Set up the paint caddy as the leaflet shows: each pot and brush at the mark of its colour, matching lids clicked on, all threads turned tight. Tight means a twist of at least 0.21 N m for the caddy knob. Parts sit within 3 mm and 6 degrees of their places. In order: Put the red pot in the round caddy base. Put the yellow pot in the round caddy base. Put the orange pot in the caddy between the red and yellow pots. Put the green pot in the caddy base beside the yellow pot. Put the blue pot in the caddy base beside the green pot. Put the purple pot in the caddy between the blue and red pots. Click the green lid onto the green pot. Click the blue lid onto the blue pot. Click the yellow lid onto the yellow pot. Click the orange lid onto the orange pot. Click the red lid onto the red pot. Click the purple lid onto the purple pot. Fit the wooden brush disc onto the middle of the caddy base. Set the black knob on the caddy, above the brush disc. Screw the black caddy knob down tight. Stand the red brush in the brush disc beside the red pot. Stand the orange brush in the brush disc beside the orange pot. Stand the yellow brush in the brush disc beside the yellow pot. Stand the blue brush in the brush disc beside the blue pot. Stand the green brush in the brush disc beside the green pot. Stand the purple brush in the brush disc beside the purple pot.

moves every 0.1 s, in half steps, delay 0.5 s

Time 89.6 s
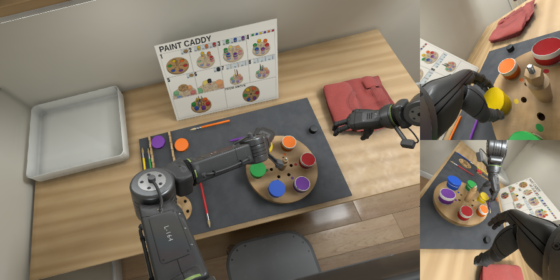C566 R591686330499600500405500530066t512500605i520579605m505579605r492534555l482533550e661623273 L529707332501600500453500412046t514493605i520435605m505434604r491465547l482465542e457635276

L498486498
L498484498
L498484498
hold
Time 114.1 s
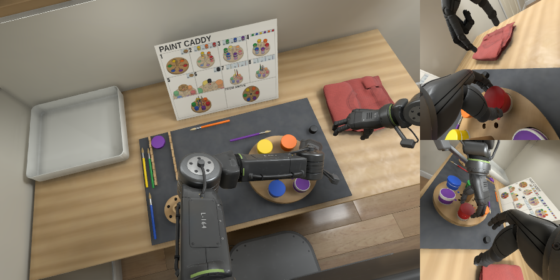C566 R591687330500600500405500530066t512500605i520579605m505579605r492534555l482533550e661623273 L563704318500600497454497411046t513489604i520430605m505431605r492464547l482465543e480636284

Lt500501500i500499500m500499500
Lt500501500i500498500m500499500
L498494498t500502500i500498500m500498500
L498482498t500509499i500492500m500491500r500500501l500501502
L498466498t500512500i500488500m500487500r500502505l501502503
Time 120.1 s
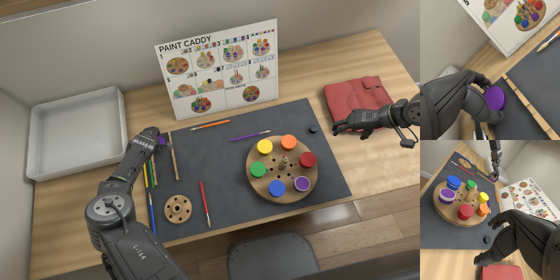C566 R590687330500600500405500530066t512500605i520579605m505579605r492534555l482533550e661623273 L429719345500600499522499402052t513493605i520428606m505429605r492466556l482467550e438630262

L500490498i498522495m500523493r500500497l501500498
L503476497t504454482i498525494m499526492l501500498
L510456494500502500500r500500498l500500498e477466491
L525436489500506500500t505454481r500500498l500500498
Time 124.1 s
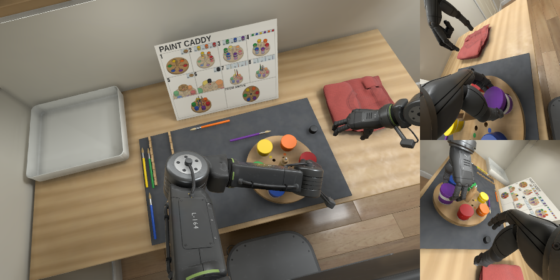C566 R591687330499600500405500530066t512500605i520579605m505579605r492534555l482533550e661623273 L557702299490599487440484422046t513490605i520432605m504431605r491464547l482465542e474633284

Lt503454481m501525491
hold
L496498499
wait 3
L498502498t508453481i496524494m498525492
L498506498498500500500
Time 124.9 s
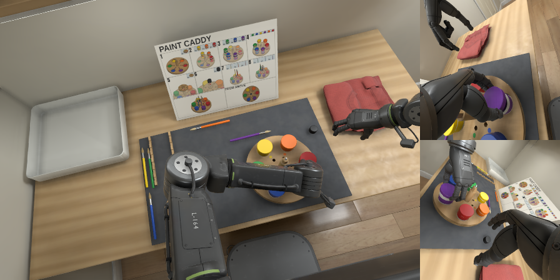C566 R591687330499600500405500530066t512500605i520579605m505579605r492534555l482533550e661623273 L557702299490599487440484422046t512490605i521432605m506431605r491464547l482465542e474633284

L498510498
L497510497
L495508495
L494504490
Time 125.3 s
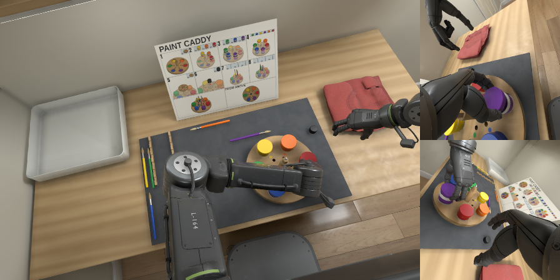C566 R591687330499600500405500530066t512500605i520579605m505579605r492534555l482533550e661623273 L556702299490599487440484422046t510490604i521433605m507431605r491464547l482465542e474633284

L492504490505500495500
L494504490512500490500e482512488
L493506492518500485500e475518482
L495510493520500484500e476524478
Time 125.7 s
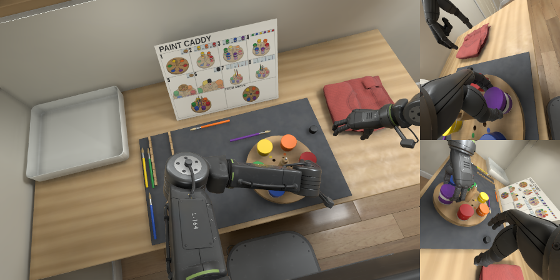C566 R591687330499600500405500530066t512500605i520579605m505579605r492534555l482533550e661623273 L556704299490599486440483422046t512490605i519432605m505431605r491464547l482465542e474634284

L495516495515500487500e484524482
L499520496
L500520498
L498522500
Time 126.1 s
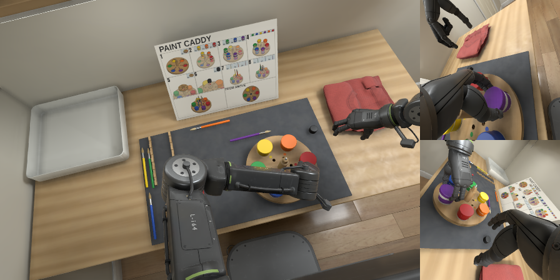C566 R591687330499600499405500530066t512500605i520579605m505579605r492534555l482533550e661623273 L556705298493599489439487422046t513490605i519432605m505431605r491464547l482465542e472635283

L496522499
L496518499
L496508499
L497498497
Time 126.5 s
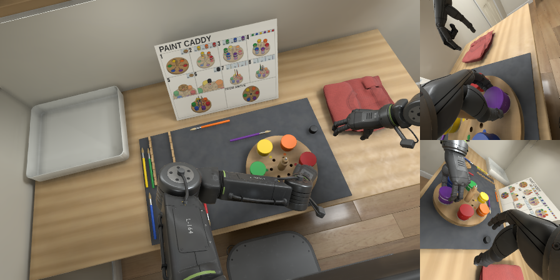C566 R590687330500600500405500530066t512500605i520579605m505579605r492534555l482533550e661623273 L556707298500600498439499421046t513490605i519432605m505431605r491464547l482465542e469639280

L497490497
L497484497
L497484497
L498486498
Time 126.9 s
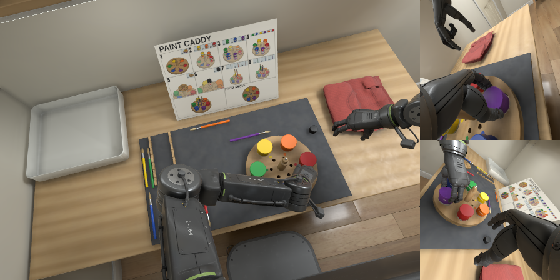C566 R591687330500600500405500530066t512500605i520579605m505579605r492534555l482533550e661623273 L556708298501600499439500421046t513490605i519432605m505432605r491464547l482465542e469640279

hold
hold
L498496498
hold
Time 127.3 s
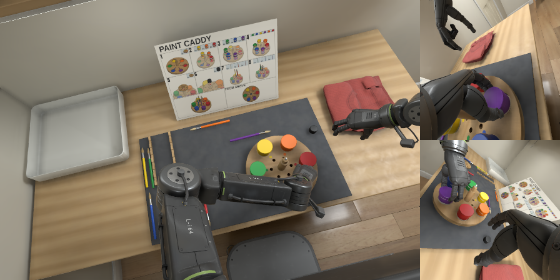C566 R591687330499600499405500530066t512500605i520579605m505579605r492534555l482533550e661623273 L556707298500600498439499421046t514490605i519432605m505432605r491464547l482465542e468639280

hold
hold
L498504498t501474495i499513498m500513497
L498510498t500501500i500501500m500501500
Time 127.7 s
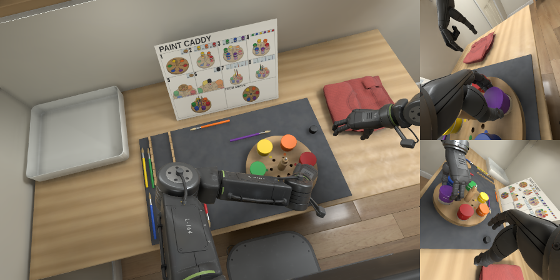C566 R591687330499600500405500530066t512500605i520579605m505579605r492534555l482533550e661623273 L556705298500600498439499421046t514490605i519432605m505432605r491464547l482465542e468638280

L498510498i500499500m500499500
Lt500501500i500498500m500498500
Lt500501500i500498500m500498500
L498494498i500498500m500498500
L498482498t500507499i500492500m500493500r500500502l500500502
L493468496500498500500t500509499i500489500m500489500r500501503l500501503
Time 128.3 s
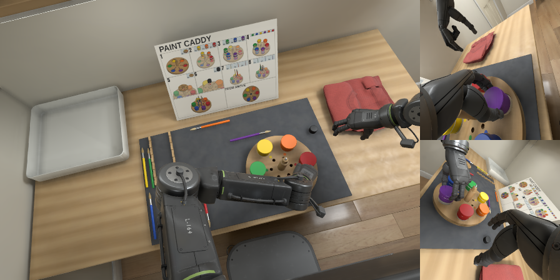C566 R591687330499600500405500530066t512500605i520579605m505579605r492534555l482533550e661623273 L556706298500600498439499421048t513492605i519432605m505431605r491464547l482465542e468639280

L469458493500494500500t499506500i500492500m500492500r500502506l501502505e471472502
L439456489502490500500t499502500i500498500m500498500r500501503l500501503e444468492
L405466483502484500500t500499500i500502500m500502500l500500503e418470474
L382480480500480500500r500500502l500500502e400478453
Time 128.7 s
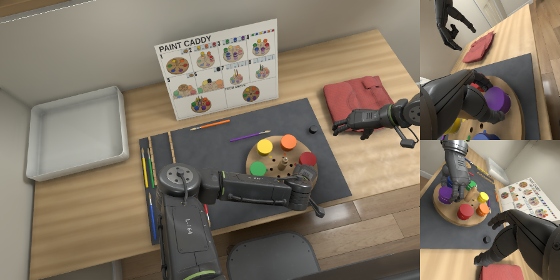C566 R591687330499600500405500530066t512500605i520579605m505579605r492534555l482533550e661623273 L556706298500600498439499421053t513494605i520429605m505428605r491464547l482465542e468639280

L368492477500476500500e391480437
L362500476500474502500e392480425
L360504475500472502500r500500502l501500501e396480413
L360506475500472502500e400476404
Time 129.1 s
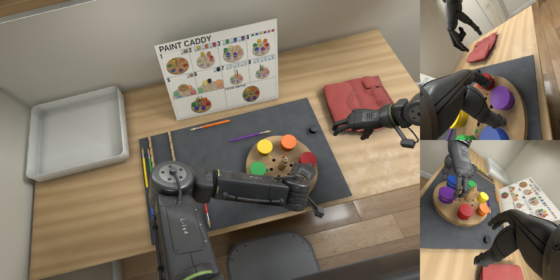C566 R591687330499600499405500530066t512500605i520579605m505579605r492534555l482533550e661623273 L551700297500600498441499419070t513502604i520419605m505419605r492466552l482467547e464635280

L360508475500470502500e408472398
L360508475500470500500e417466394
L362508476500468500500e428462392
L362506476500470500500
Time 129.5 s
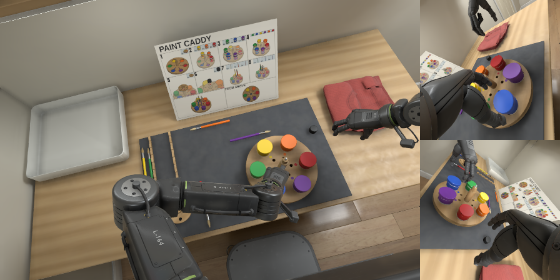C566 R590687330499600500405500530066t512500605i520579605m505579605r492534555l482533550e661623273 L530698294501600499452500412067t513500604i520421605m505421605r492466554l482467549e446632270

L362506476500470502500
L362506476502470502500
L364508476502472502500
L364510476500474502500
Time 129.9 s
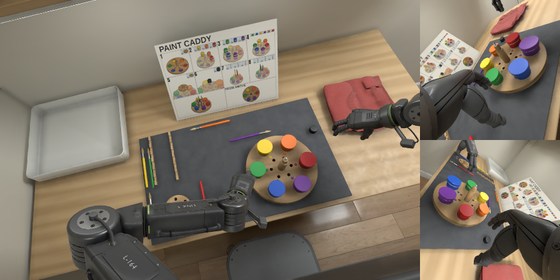C566 R590687330499600500405500530066t512500605i520579605m505579605r492534555l482533550e661623273 L506699290501600499468499405067t513500604i520421605m505421605r492466555l482467550e429627253

L374514478500478502500
L385520481500480500500
L407526484502486500500
L429532486500488500500
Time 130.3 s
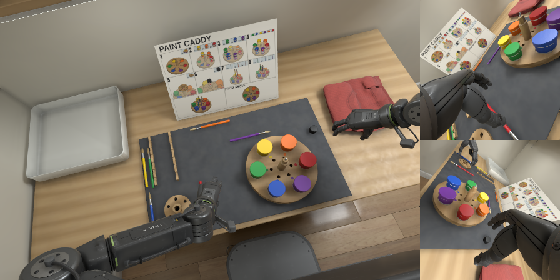C566 R590687330499600500405500530066t512500605i520579605m505579605r492534555l482533550e661623273 L483700286501600500485500401067t513500604i520421605m505421605r492466555l482467550e419620233

L459532491
L480528496
L494518499
hold
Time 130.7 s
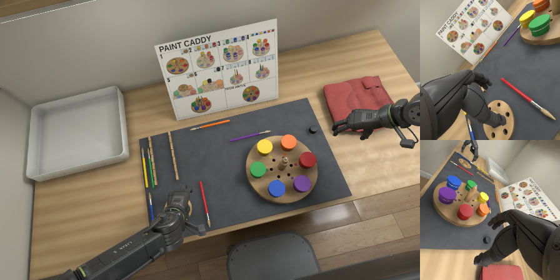C566 R590687330500600500405500530066t512500605i520579605m505579605r492534555l482533550e661623273 L461702283500600500499500400067t513500604i520421605m505421605r492466555l482467550e416614217

hold
hold
L501512496502500502500t500495501i500503500m500503500
L503524497t500493501i500505500m500505500e502510521
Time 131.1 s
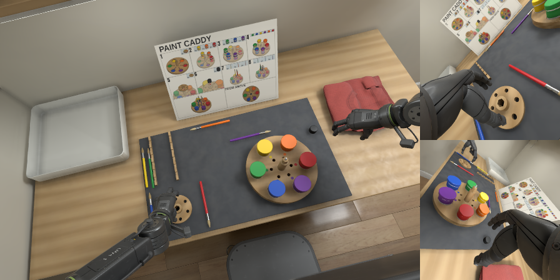C566 R590687330500600500405500530066t512500605i520579605m505579605r492534555l482533550e661623273 L452708281501600500504500400067t513500604i520421605m505421605r492466555l482467550e416614215

L502534498i500505500m500505500
L502532500i500505500m500505500
L500528498t500498500i500505500m500505500
L501522496i500505500m500505500
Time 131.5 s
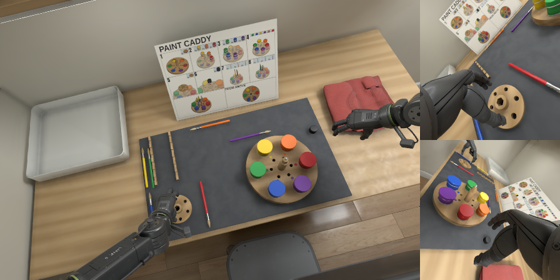C566 R590687330500600500405500530066t512500605i520579605m505579605r492534555l482533550e661623273 L451709281500600500505500400067t513500604i520421605m505421605r492466555l482467550e416614215

Lt500498500i500505500m500505500
Lt499498500i500505500m500505500
Lt499498500i500505500m500505500
L500500500t500497500i500505500m500505500
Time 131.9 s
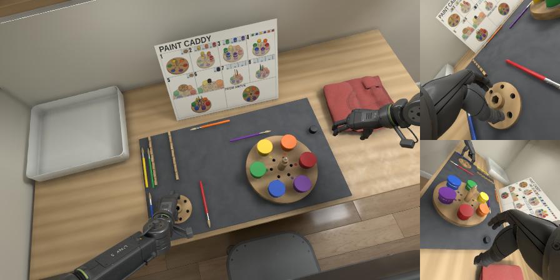C566 R590687330500600500405500530066t512500605i520579605m505579605r492534555l482533550e661623273 L451715282500600500505500400054t513494605i520428605m505428605r492466555l482467550e417617219

Li500505500m500505500
Lt500497500i500505500m500505500
Lt500496500i500505500m500505500
Lt500495500i500505500m500505500
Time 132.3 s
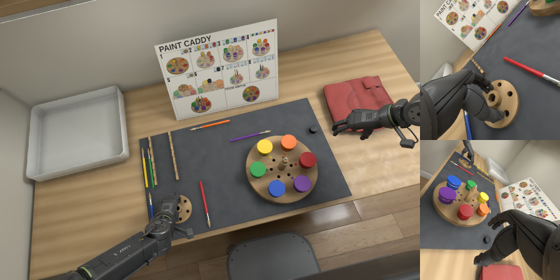C566 R590687330500600500405500530066t512500605i520579605m505579605r492534555l482533550e661623273 L451717281500600500505500400045t513492605i520434605m505434605r492466555l482467550e417618220

Lt500495500i500505500m500506500
L500496498t500494500i500505500m500506500
L502484498t500498500m500501500
L508468500500502500500t501489498i500504499m500504498
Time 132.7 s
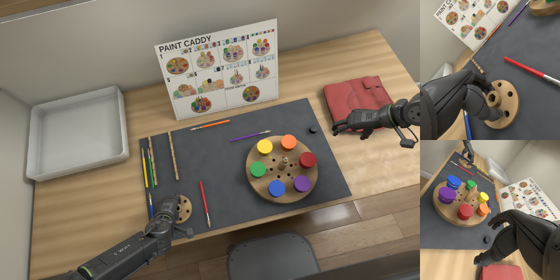C566 R590687330500600500405500530066t512500605i520579605m505579605r492534555l482533550e661623273 L451717281500600500505500400036t513489605i520440605m505440605r492466555l482467550e417618220

L527452508500506500500t501480495i499507497m500508496r500500497l500500498
L551444518500510500500t502475493i498511496m500511495
L578442528500514500500
L599444534500518500500t502476493i498513496m499513495r500500498l501500498
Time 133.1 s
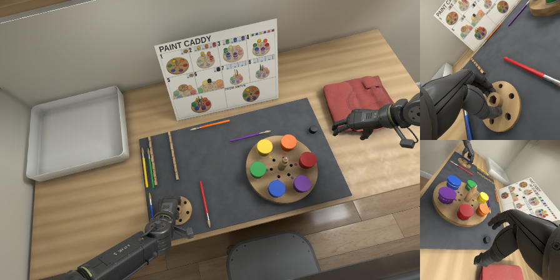C566 R590687330500600500405500530066t512500605i520579605m505579605r492534555l482533550e661623273 L451717281500600500505500400028t513485605i520445606m505445606r492466555l482467550e417618220

L612448539500522500500r500500498e509510570
L618452541500524500500r500500498l500500498e515512587
L620454541500524500500e522512597
L620456541500526500500t501476493r500500498l500500498e530512603
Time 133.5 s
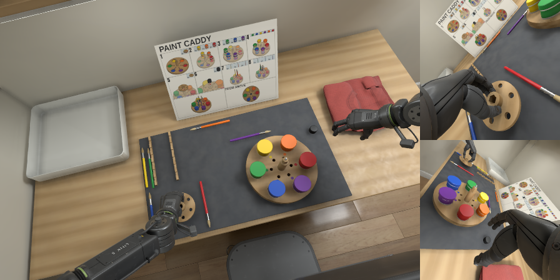C566 R590687330500600500405500530066t512500605i520579605m505579605r492534555l482533550e661623273 L457709283500600500501500400025t513483605i520445605m505445605r492466553l482467548e417616219

L620456541500528498500e539512603
L620458541500528498500e546504608
L620458541500528498500r500499498l500499499
L620458541500526500500
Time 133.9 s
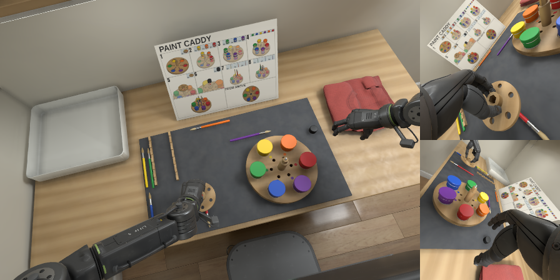C566 R590687330500600500405500530066t512500605i520579605m505579605r492534555l482533550e661623273 L476700290499600500488500401025t513483605i519445605m504446605r492466551l482467546e418617229

L620456541500526500500
L620456541500526498500e576488599
L620458541502524498500e582484594
L618462541502522498500t500476493r500499499l500499499e587484587
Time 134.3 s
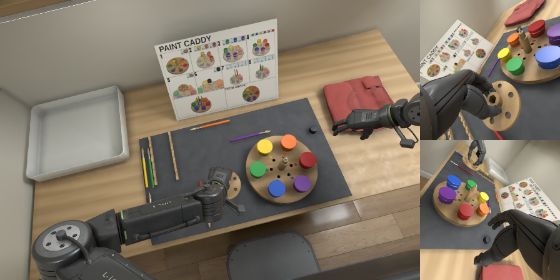C566 R590687330500600500405500530066t512500605i520579605m505579605r492534555l482533550e661623273 L496693298500600500473500404025t513483605i519445605m504446605r492466549l482467544e424619247

L611470537500520500500e589486577
L599480532500516498500e585494562
L580496526500512498500
L557510519502508498500
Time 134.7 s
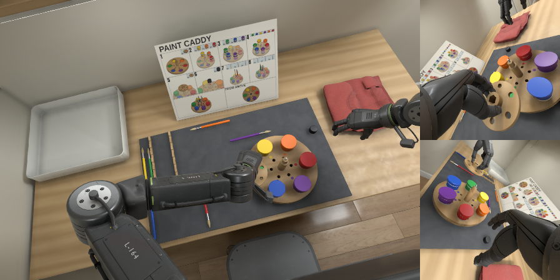C566 R590687330500600500405500530066t512500605i520579605m505579605r492534555l482533550e661623273 L517686305500600500458500409025t513483605i519445605m504446605r492465547l482466544e435619265

L533520509
L514522503
hold
L498506498
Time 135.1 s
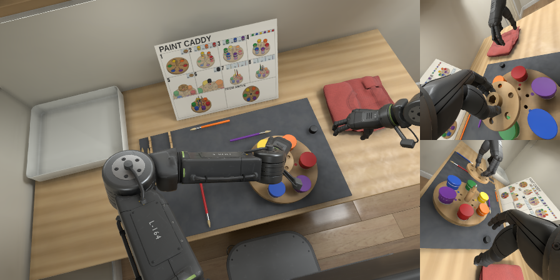C566 R591687330500600499405500530066t512500605i520579605m505579605r492534555l482533550e661623273 L536682312499600500448499414025t512483605i519445605m504446606r492465547l482465543e450616279

hold
hold
hold
hold
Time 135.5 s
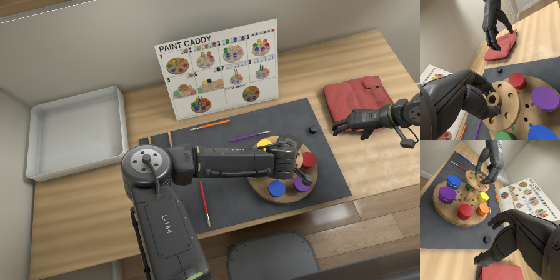C566 R591687330500600500405500530066t512500605i520579605m505579605r492534555l482533550e661623273 L542685314500600500446500416025t512483605i519445605m504446606r492465547l482465543e457619283

hold
L500504500
L501510504498500498500
L501514504
L500516502
L500518498
L498516498
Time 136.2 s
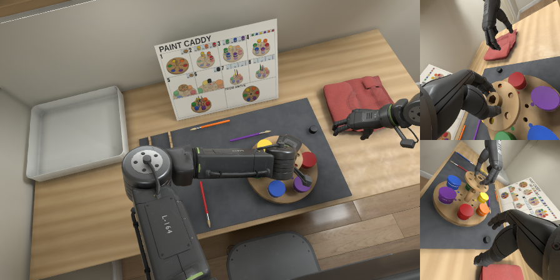C566 R591687330499600500405500530066t512500605i520579605m505579605r492534555l482533550e661623273 L542685314500600501446501416025t512483605i519445605m504446606r492465547l482465543e457619283

L498514498
L498514498
L498514498
L498510498
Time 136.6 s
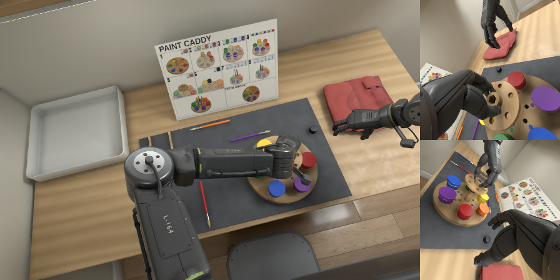C566 R591687330499600500405500530066t512500605i520579605m505579605r492534555l482533550e661623273 L542688315501600500446500416025t512483605i519445605m504446606r492465547l482465543e458621283

L498506498
hold
hold
hold
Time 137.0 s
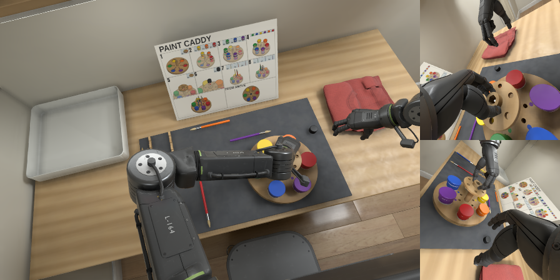C566 R591687330499600500405500530066t512500605i520579605m505579605r492534555l482533550e661623273 L542691315501600500446500416025t512483605i519445605m504446606r492465547l482465543e458623282

L498508498
L498516498
L498520498
L498516498
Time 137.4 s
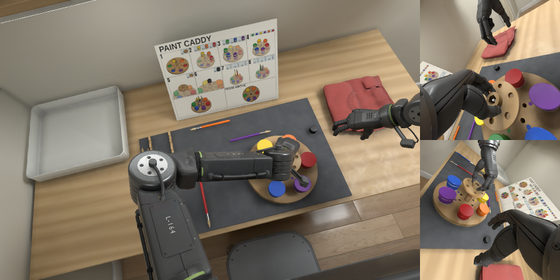C566 R591687330499600500405500530066t512500605i520579605m505579605r492534555l482533550e661623273 L542692315501600500446500416025t512483605i519445605m504446606r492465547l482465543e459624282

L498510498
hold
hold
R492506507500504500500t500501500i500498500m500497500 Lt500481495i499510497m500509496
R484514519500506500500t500507500i500492500m500495500 L498498498t500494499i500503499m500503499
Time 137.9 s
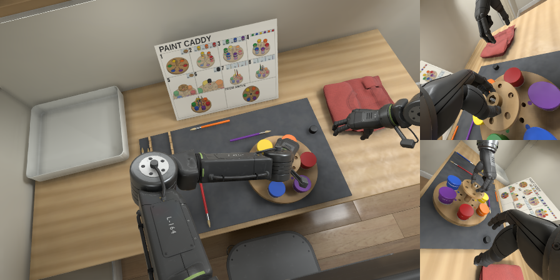C566 R591687330499600500405500530066t512500605i520579605m505579605r492534555l482533550e661623273 L542695315501600500446500416025t512483605i519445605m504446606r492465547l482465543e459626282

R474526535500514500500t500510500i500490500m500495500 Lt500501500i500499500m500499500e503492505
R464536549500520498500i500496500m500495500 L498494498t500501500m500499500
R456548562500530498500t500502500i500497500m500495500 L498482498t500501500i500498500m500498500
R450556569502536498500t500498500i500499500m500499500 L498466498t500502500i500498500m500498500
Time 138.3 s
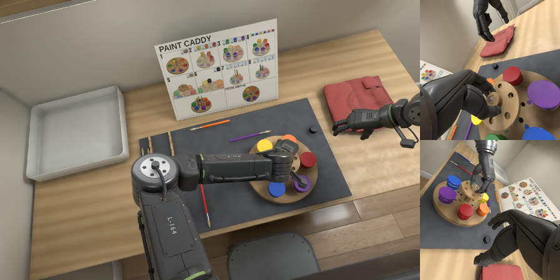C566 R591687330499600500405500530066t512500605i520579605m505579605r492534555l482533550e661623273 L542696315501600500446500416025t512483605i519445605m504446606r492465547l482465543e459627281

R450560567502536500500t501509499i500494499m500496499l500500499 L493444496t500504500i500494500m500493500r500500501l500500501
R456560558502532500500t500500499i500499500m500498500l501500500 L483428494500502500500t501508500i500489500m501488500r500501503
R466556542502526498500t500506500i500497500m500495500l500500499e449540526 L449428489500506500500t501504500r500502506l501502504e448440484
R477552528502518498500t500498500i500502500m500500501l500500501e461530518 L414438483500508500500l501503504e420438464
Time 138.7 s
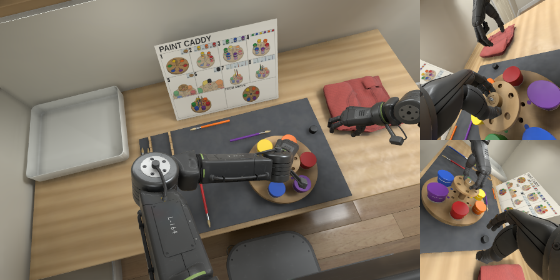C566 R587691336499600499407500536050t512508605i520570605m505573605r492534555l482533550e657628276 L542696315501600500446500416029t512485605i520444605m504444606r492465547l482465543e459626282

R486542515 L386456479500510500500t500499500l500501504e402440441
R493530505i500502500m500502500 L372468476500510500500r500500502l500500503
R496516499 L368476475500512502500
Rt500499500l500500499 L368482475498512502500r500500502
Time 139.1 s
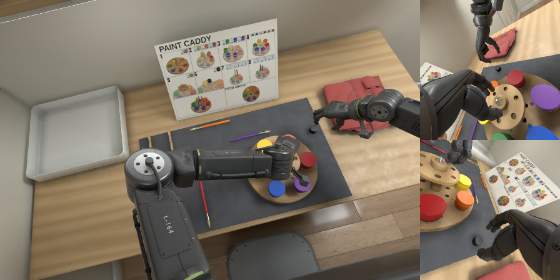C566 R579701347499600498416500554042t513512604i520567605m505569605r492534555l482533550e647638283 L541688315501600500446501416040t512489605i520437606m504437606r492465548l481465543e457621282

L368484477498512502500l500500501
Re498502500 L368486477498514500500e432446401
L368486477500514500500e439456394
Re498502500 L368486477500512500500e447478390
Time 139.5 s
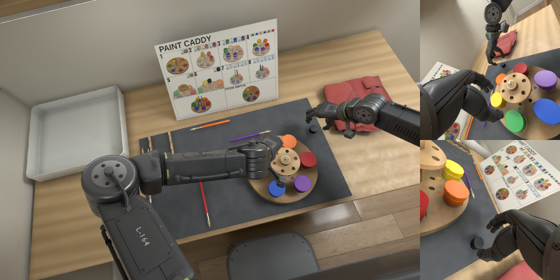C566 R576709351500600499420500560045t513511604i520568605m505568605r492534555l482533551e642642285 L525679312501600501441501419047t513491605i520432605m505431606r492467553l482467548e442611274

L368486477500512500500e456496386
L370486477498512502500
L378486477500510502500
L390488480500508500500
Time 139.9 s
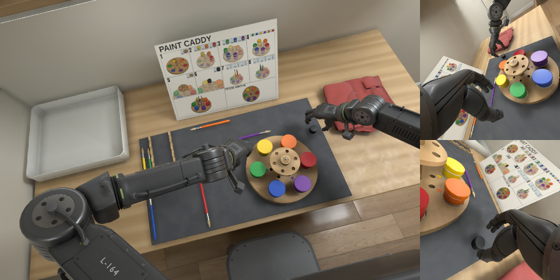C566 R576710351500600499420500560046t513510604i520569605m505569605r492534555l482533550e642643285 L502676308500600500435500424047t513490605i520432605m505431606r492467555l482467550e427603257

L407490484500506500500
L425492485498506500500
L447494488
L465496492
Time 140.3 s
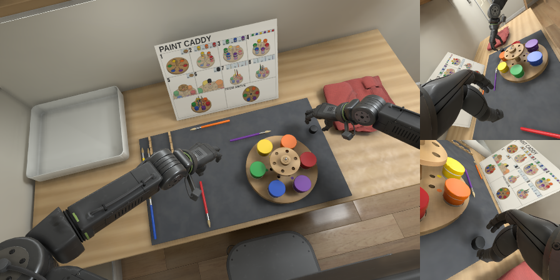C566 R576710351500600499420500560046t513510604i520569605m505569605r492534555l482533550e642643285 L480674305500600500430500429047t513490605i520432605m505431606r492467555l482467550e418600237

L480496496
hold
hold
hold
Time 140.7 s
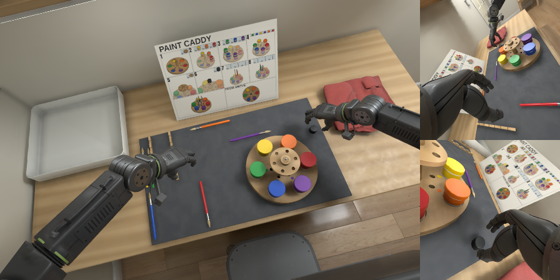C566 R576710351500600499420500561046t513510604i520569605m505569605r492534555l482533550e642643285 L465672302501600500427501432047t513490605i520432605m505431606r492467555l482467550e416602224

hold
hold
R502498498
L502500498
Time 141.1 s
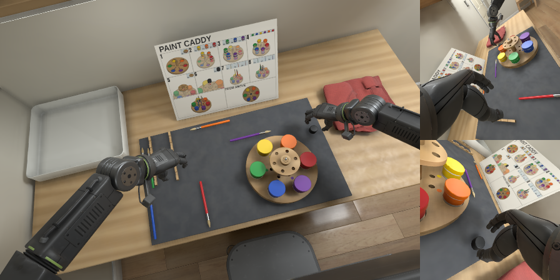C566 R576710351500600499420500561046t513510604i520569605m505569605r492534555l482533550e642643285 L458672301501600499426500432047t513490605i520432605m505431606r492467555l482467550e416602222

hold
R502500500
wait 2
R500498498
R500500498t500503500i500497500m500497500
R501510496502502500500t500505500i500495500m500495500
R501522496t500505500i500495500m500495500
R501532496t500504500i500495500m500495500
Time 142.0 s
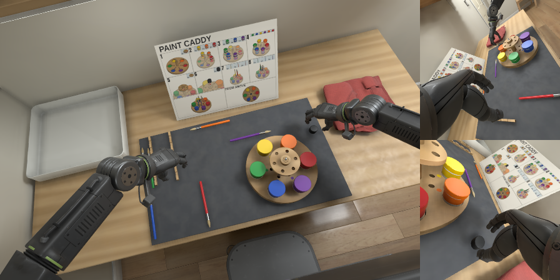C566 R576710351500600499420500560046t513510604i520569605m505569605r492534555l482533550e642643285 L458672301501600499426500432047t513490605i520432605m505431606r492467555l482467550e416602222

R499534496t500504500i500495500m500495500
R500530498t500504500i500495500m500495500
R500522498t500504500i500495500m500495500
Rt500504500i500495500m500495500
Rt500504500i500495500m500495500
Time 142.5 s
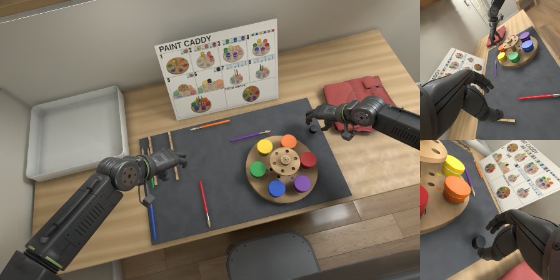C566 R576711351500600500421500561037t513514604i520564605m505564605r492534555l482533550e641644285 L458672301501600499426500432047t513490605i520432605m505431606r492467555l482467550e416602222

Rt500499500i500495500m500499500
Rt500508498i500497499m500497499
Rt501517495i499494498m500494497r500500498l501500498
Rt502524493i498492497m499490496
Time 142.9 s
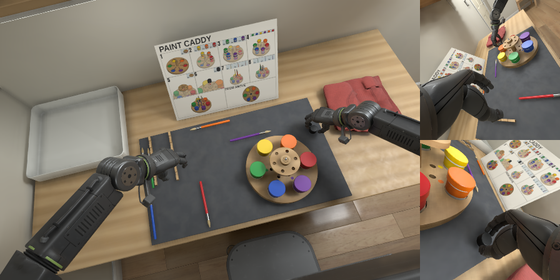C566 R576717351500600500421500561027t513519604i520558605m505558605r492534555l482533550e640646284 L458672301501600499426500432047t513490605i520432605m505431606r492467555l482467550e416602222

Rt502522493i498491497r500500498l501500498 Lt500495500i500506500m500506500
R500500498t502522493i499489497m500489496r500500498l500500498 Lt500489500i500511500m500512500
Rt502521493r500500498 Lt500489500i500512500m500513500
Rr500500498l500500498 Lt500488500i500513500m500513500
